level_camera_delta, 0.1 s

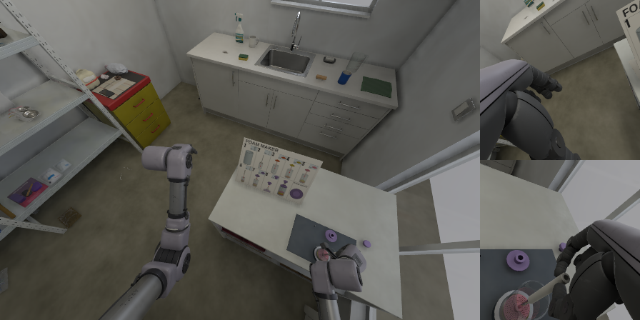R 408 763 24, 5 100 2, 91 -5 40, 2, tips 15 33 108, 22 54 110, 5 45 63, -12 43 56, -28 40 51. L -218 599 362, 0 100 0, -11 0 -99, 96, tips 15 12 123, 26 -105 124, 5 -106 125, -16 -106 122, -40 -102 103. Base. Camera 942, 0 85 53, 100 0 0

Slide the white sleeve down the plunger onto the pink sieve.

R500531500500500500498t502508497i499493495m500499501r500500501l500499500 B500500500
